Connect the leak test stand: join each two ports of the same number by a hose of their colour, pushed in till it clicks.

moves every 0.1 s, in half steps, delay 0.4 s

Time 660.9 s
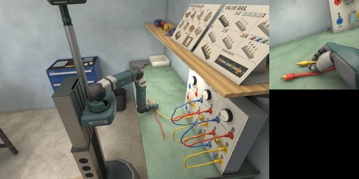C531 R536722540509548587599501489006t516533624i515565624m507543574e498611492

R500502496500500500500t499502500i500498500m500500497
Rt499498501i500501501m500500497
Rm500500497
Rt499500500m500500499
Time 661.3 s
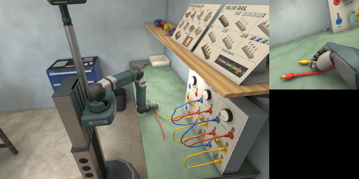C531 R536722539509549587599501488000t516539623i516558624m507544570e499611492

Ri500499500m500500501
Rt499502500
Rt499503499i500497499m499500500
Rt499504499i500496499m500501498
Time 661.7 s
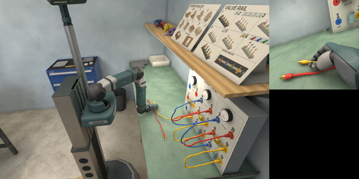C531 R536722539510549587599501488000t516538623i516559624m507544567e499611492

Rt500505498i501495498
Rt500506498i501495498m500500497
Ri501494498m500500497
Rt499502500i500497500
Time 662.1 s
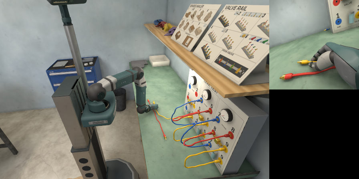C531 R536722539510549587599501488000t516538624i516559625m507544568e499611492

Rt499501500i500499500m500500501
hold
Rt499504499i500497499m500500502
hold
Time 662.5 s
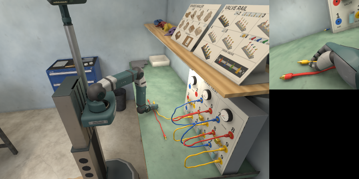C531 R536722539510549587599501488000t516539623i516558624m507544564e499611492

Rt500505499i501495499
Rt500505498i501494498m500500499
Rt500507498i501493498m500501498
R500500500t500510497i501490497m500500499
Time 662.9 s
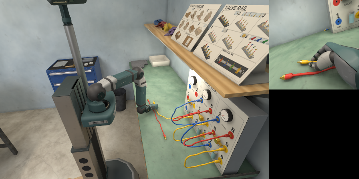C531 R536722539510549587599501488000t516539624i516559625m507544565e499611492

R502488500t501518493i503482493
R504470496502502502500t502521491i504479491
R509444483505508510500t501516494i503485494m500501499
R516424469509516519500
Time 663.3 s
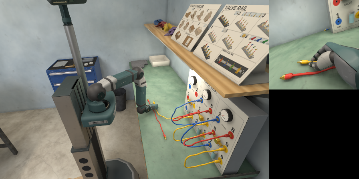C531 R536722539510549587599501488000t516539624i516558625m507545564e499611492

R526422448512524531500t501517493i503483493
R535432431517532537500t501521491i503479491
R540446419519538539500t502525489i504475489
R544456413519542539500t502528486i504472486
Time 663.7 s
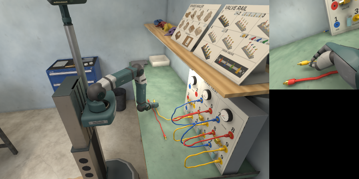C531 R537713537511547587599506485000t516540624i516558625m507545563e499605491

R546460411519544539500t501532483i503469483
R546460409521546537500t503535480i506466480
R546462409521546535500
R546462409520548533500
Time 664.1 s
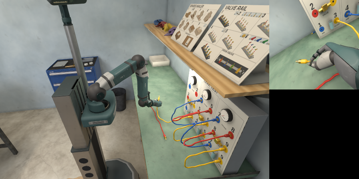C531 R544699522521541589587533464000t518540624i518557625m507545563e501586482

R548462408520548533500t504535480
R548462410520550533500
R552464412520550531500
R558466416520550529500
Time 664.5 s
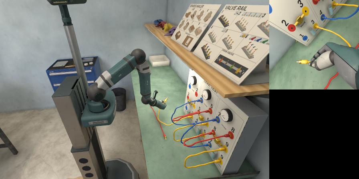C531 R554691504539535585560560447000t516540624i516558625m507545563e502573470

R569472423520548527500
R573478433518544523500
R570488447511532515500
R561494460504518506500
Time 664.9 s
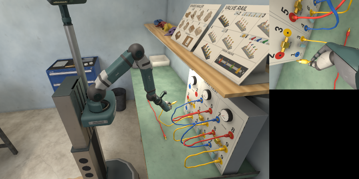C531 R565683486560534572525578442000t516540624i516558625m507545563e499561458

R544500475
R529502484t504533483i507468483
R514502493500502500500t502526488i505474488m500500499
Rt501519492i503481492m500500498
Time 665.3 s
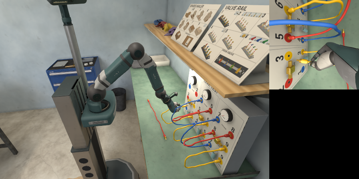C531 R579678473573537558498585448000t516540624i516558625m507545563e499558450

Rt501517494i503483494m500500499
hold
hold
Rt501518493m500500501
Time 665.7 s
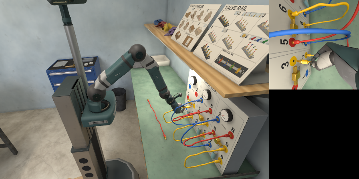C531 R585678470574537556497585448000t516540624i516558625m507545562e501560449

Ri503482493
hold
R502502498500500498500
R504500498503502492500
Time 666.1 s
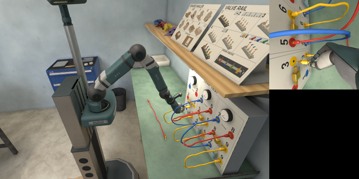C531 R585678470574537556497585448000t516540624i516558626m507545562e501560449

R508500497507504485500
R508502499507504485500
R506504500505504490500
R504504500504502494500
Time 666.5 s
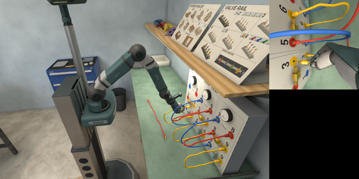C531 R585678470575536556497585448000t516540624i516558625m507545562e501560448

hold
hold
hold
R502502500
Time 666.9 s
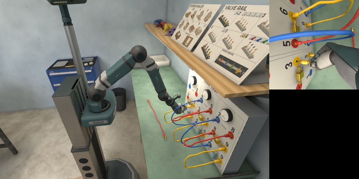C531 R586678470579527555504587452000t516540624i516558626m507545562e502562449

R504500500
R508500499
R510500499
R510500499
R510500501
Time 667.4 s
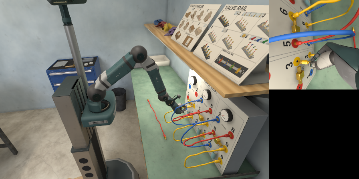C531 R587678470579526555505588452000t516540624i516558626m507545562e503562449

R514500501
R518500501
R522500500t502522491i504479491
R524500502t502525489i505475489
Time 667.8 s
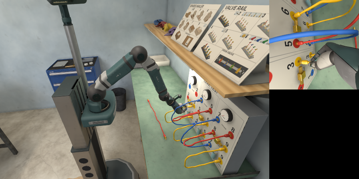C531 R588677470579526555504587452000t516540624i516558626m507545562e503563449

R528502502502502500500t503528486i505472486
R526502502t504531484i506469484
R528500502t506533482i507467481
R528500502500500498500t508533481i506466479
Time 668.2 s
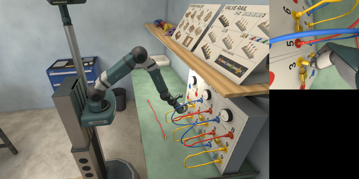C531 R591677470579527555504587452000t515540624i516557625m507545562e504563449

R522502502t510526485i505477485
Rt511519489i502492494
Rt510517491i501495498
Ri501495497
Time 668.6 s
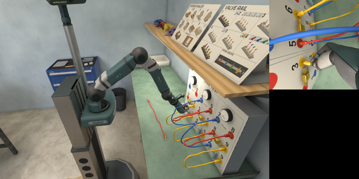C531 R594677470580527554503588452000t509549620i518546622m507546563e504565449

Ri501494496
R504504500500500500500
Rm500498500
hold
